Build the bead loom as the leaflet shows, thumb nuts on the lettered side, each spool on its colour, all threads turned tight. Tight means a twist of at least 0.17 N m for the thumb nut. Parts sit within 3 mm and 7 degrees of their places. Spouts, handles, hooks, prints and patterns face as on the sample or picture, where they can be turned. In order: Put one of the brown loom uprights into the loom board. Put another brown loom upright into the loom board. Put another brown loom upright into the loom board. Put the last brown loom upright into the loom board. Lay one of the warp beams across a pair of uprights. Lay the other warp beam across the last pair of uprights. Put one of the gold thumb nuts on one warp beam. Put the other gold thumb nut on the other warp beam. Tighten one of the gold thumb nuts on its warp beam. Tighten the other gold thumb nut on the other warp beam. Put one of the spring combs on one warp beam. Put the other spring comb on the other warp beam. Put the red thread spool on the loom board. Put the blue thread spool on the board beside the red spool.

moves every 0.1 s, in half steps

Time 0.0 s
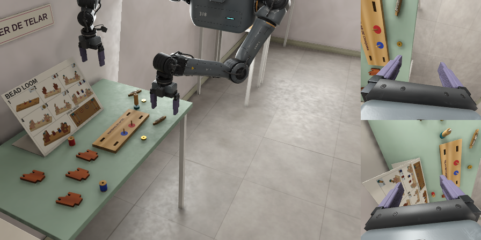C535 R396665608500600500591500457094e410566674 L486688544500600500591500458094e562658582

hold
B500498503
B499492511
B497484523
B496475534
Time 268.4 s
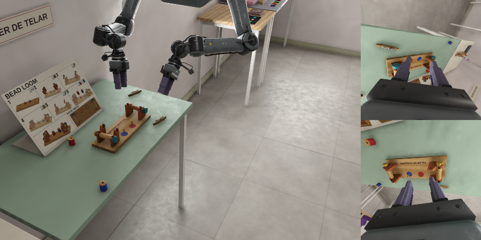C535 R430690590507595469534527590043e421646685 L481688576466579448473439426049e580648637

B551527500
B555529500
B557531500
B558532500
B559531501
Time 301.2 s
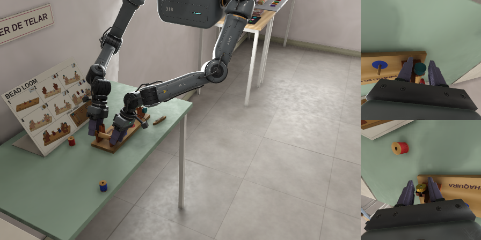C535 R405724543481589459535545582036e409656652 L431724532460590485463469412041e535649560

hold
L502502501
L500500500
hold
hold
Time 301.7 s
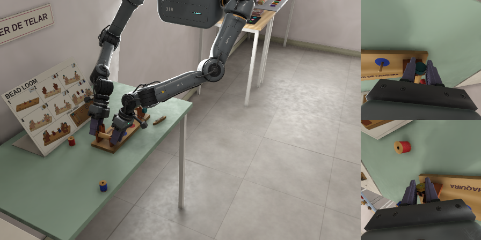C535 R405723543480587454535550580024e407655655 L431724532461592489462474411028e533648561

R497502501513500494500 L499500497488500504500
R497502501530500487500e543522443 L499500496473500510500
R499502502542500483500 L502500494463500515500
R497502503550502479500 L502500494458502517500
R497502503554502479500e571492349 L501500496455504518500
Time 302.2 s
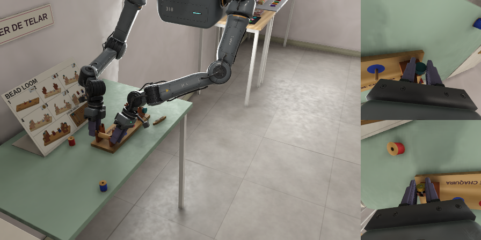C535 R405724544492598481539520590024e419659636 L430723532452581466467448421029e542651559

R499502504554502479500e559470353 L501500496455504518500
R503502503552502478500 L505500498455502518500
R505502504550500479500 L505500498456502517500
R503500503545500482500 L503500499461502514500
R503498503532500486512 L503500499471502509512
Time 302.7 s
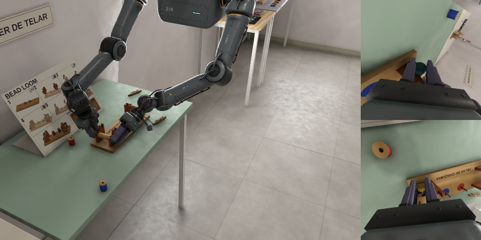C535 R405724545512595529538469587023e422642602 L430723531440552439480416449029e540651560

R501498503515500493500 L504500499486502504500
hold
hold
R499500497490500505500 L503502499506500494500
R501502496475500510500e527560552 L500504500521500488500
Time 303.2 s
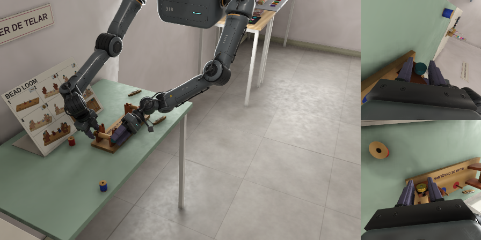C535 R405723544514594533537465586035e420639599 L431723531439549438480414453041e540651561

R500504500462500517500 L499504502533500484500
R496502501452500522500 L501502504540500482500e522494480
R494500498448500522500 L501500504545500482500
R497500497447500524500 L499500502547500480500
R499500496445500525500 L501504503548502478500
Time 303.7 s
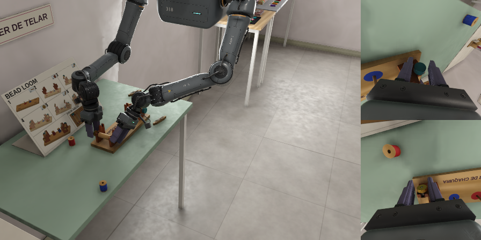C535 R404724544494599490540512591035e423658629 L431723531450577462468442425041e543650558

R504500495446498521500 L502504505548502478500
R506498496451498519500 L502502505541500480500
R501498496461498514465 L502500505531500485460
R500500500480500508500 L501500504517502493500
R498500499
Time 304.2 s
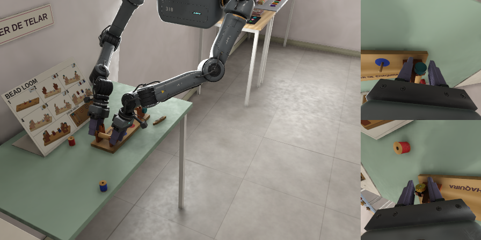C535 R405724543480587455535549580035e408655655 L431724532461592490462474411041e533648560

hold
hold
L499500502
hold
R497500501500500500500
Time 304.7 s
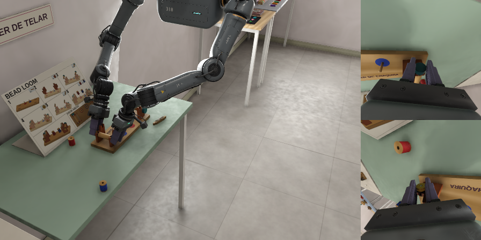C535 R405723543480587454534550580024e408655655 L431724532461592490462474411028e532648560

R498500499505500498500 L500500500495500502500
R497502501520500490500 L499500497480500508500
R499502502537502485500 L499500496468500514500
R499502502547502480500 L499500496461502516500
R497502503552502478500e573502356 L501498496455502518500
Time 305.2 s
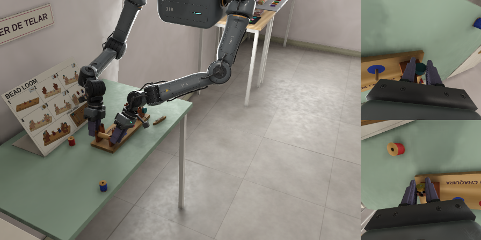C535 R405724544492598482539520590024e417659639 L430723532452581466467448421029e541651559

R499500504552502478500e571482351 L501500496455502518500
R503502503552502478500e542458362 L503500497455502518500
R505502504552500478500 L503500497456504517500
R506500502547500480500 L503500497461504514500
R506500502538500483512 L503500497466502512512
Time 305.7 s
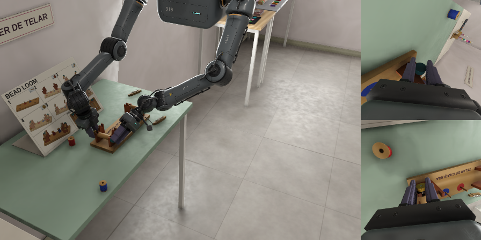C535 R405724545510596525538473588024e423645604 L430723531440555442478419446029e541650559

R504500501523500489500 L503500499478502507500
R504500501 L502500501491502501500
R502500501
R502500501497500501500 L502502501501500496500
R499500497483500507500 L501502498513500492500
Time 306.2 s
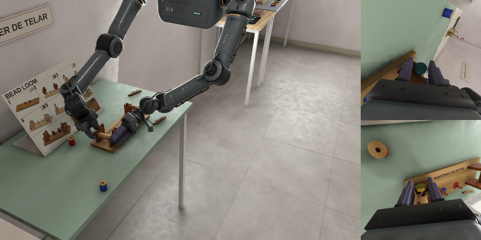C535 R405723545514593533537464586036e420639598 L431723532439549438480414452041e539651561

R497502497468500514500 L500502500528500486500
R498504499457502519500 L502502501538500483500
R496502499450502521500 L501502503543500481500e518494485
R496500499447500524500 L501502503545500480500
R498498495447500524500 L499502502548502478500
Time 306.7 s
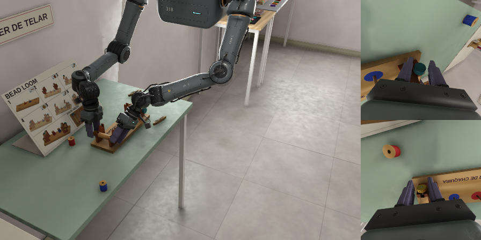C535 R404724544494599490540512591036e424657625 L431723531450577462468442425041e544650557

R502500494445498523500 L501504504548502478500
R502500494448498522500 L502502505543500481500
R503500499455498518487 L502502507538500483487
R501498498471498511500 L502502505525502490500
R498498499
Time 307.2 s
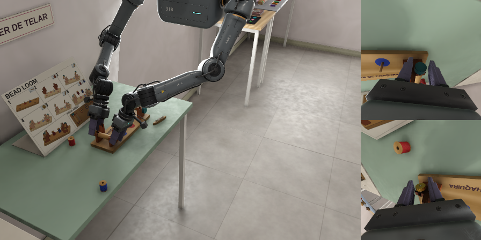C535 R405723543480587455534549580035e408655654 L431724532461591490462473412041e533648560

L502500501501500498500
hold
hold
hold
R500502500513500494500 L498502499488500504500
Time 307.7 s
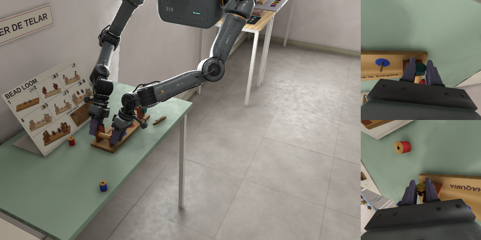C535 R405723543481587455534549580025e407655655 L431724532461591488462472412029e533647560

R499502502530500487500e543524443 L499500497475500510500
R499502502542502483500 L501500496464500517500
R499502504550502479500 L499500496457500519500
R499500504555500477500e574492348 L499500497453500520500
R501500503555500477500e563470350 L499498496453500520500
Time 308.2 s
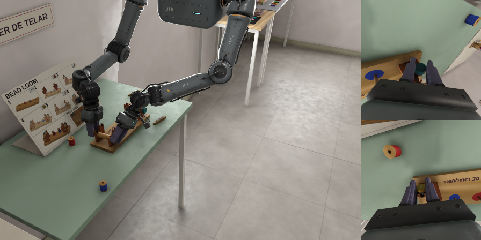C535 R404724544496600492540509591024e423658628 L430723532449576460469440426030e543650558

R508500503553500476500 L503498497455502520500
R508498503550500477500 L503500499457502519500
R508498501545498480500 L501500498461500516500
R506498502533500484512 L500498500473500512511
R504498501515500493500 L500498500487502506500
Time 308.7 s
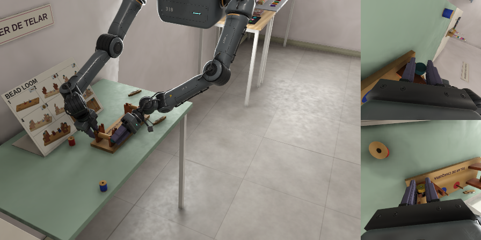C535 R405724545515593535537462585024e420639599 L431723531439547437481413454029e539651560

R502498501504500499500
hold
R500500500
hold
hold
hold
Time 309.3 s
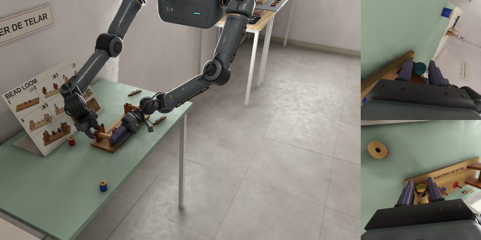C535 R406724545515592535537462585036e420638598 L431723531438547437481413454040e539651560

R499500497483500507500 L500504500513500492500
R497502497465500515500 L499504502528500486500
R497504501457500519500 L501502503538498483500
R496502501452500522500 L501504504545500482500
R494500498447502524500 L499502504547500480500
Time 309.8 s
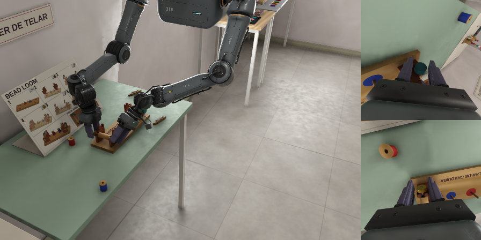C535 R404724544501600505540495591036e425654617 L430724532445569452472431433040e543650557

R497500497445500523500 L501502503548500478500
R501500496443498523500 L502502505548502478500e463492508
R502498494448498522500 L501502504543502481500
R503498497455498518486 L501500504538500483487
R501498498471498511500 L502502505523500489500
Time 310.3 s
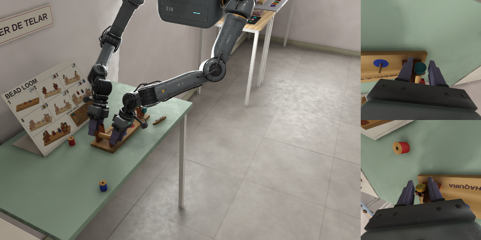C535 R405724544481588457534547581036e409656652 L431724532460591487463471412040e534648559

R498500499488500504500 L501500503508502494500
R496500499
hold
L499500502
hold
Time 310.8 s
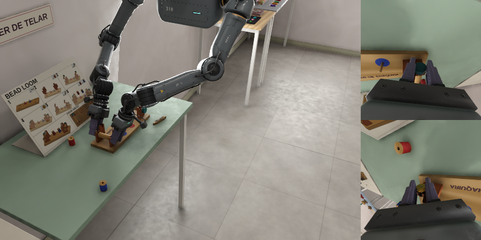C535 R405723543480587454534550579025e407654655 L431724532462592489461473412029e532647559

R499502502515500494500 L499500497490500505500
R499502502530500487500e543524443 L499500497475500512500
R499502502543502481500 L501500496462500517500
R499502504550502477500 L501500496457500519500
R499500504555502477500e571492349 L499498496455500520500
